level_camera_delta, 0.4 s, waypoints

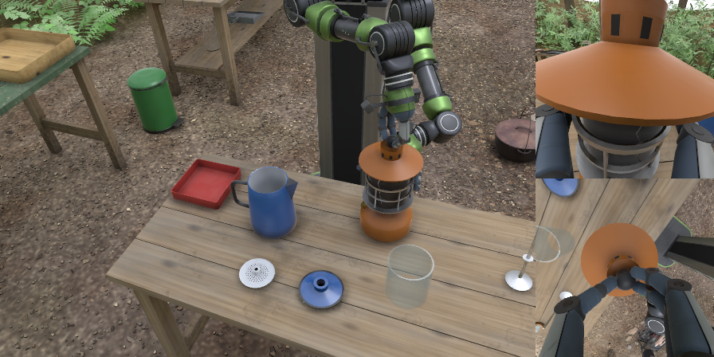R 223 696 889, -3 99 13, -26 -13 96, 18, tips 0 -18 144, 12 16 146, -12 17 146. L 224 817 896, -53 9 -85, -85 0 53, 126, tips 0 75 145, 12 -74 147, -12 -74 146. Base. Camera 1002, -7 66 74, 99 11 0

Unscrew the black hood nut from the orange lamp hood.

R500497500500521500508t500495500i500505500m500505500 L501500500t500500500i500500500m500500500 B500500500
